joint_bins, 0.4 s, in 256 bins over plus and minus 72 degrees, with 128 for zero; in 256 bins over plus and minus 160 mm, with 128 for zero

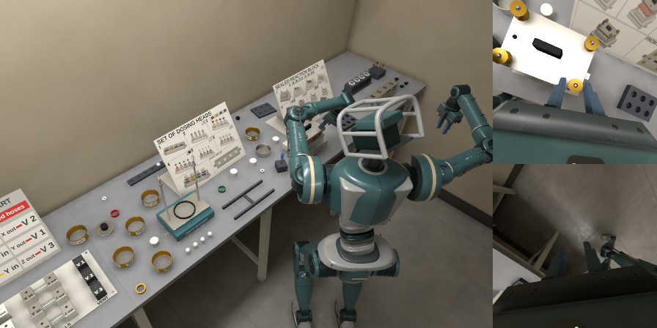R joints 103 71 -87 77 91 -106 85, 455 -504 1022, 0 0 -100, -98 -20 0, 33. L joints 101 4 -100 69 -100 95 -65, 566 42 968, 28 33 -90, 78 -63 1, 34. Torso joints 343. Base. Camera -837 471 2094, 71 -2 -71, -2 -100 0

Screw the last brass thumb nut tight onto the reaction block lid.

128 128 128 128 128 128 128 77 127 130 131 126 132 127 124 78 128 128 128 128
